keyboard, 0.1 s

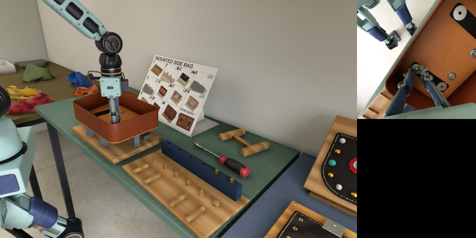R -214 373 756, -1 100 -1, -12 1 99, 20. Base. Camera 477, 1 41 91, 100 -2 0

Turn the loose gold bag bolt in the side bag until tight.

> x12
